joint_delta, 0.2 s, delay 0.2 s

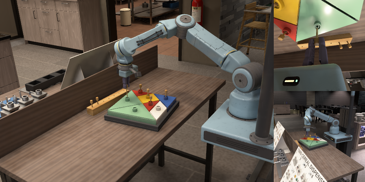R joints 19 64 76 91 141 -90 -87, 593 195 937, 5 1 -100, 1 100 1, 11. Torso joints 503. Base. Camera -274 1289 1530, 54 -74 -41, -82 -57 -4

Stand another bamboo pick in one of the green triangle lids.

R502508498508483514502489 B500500500
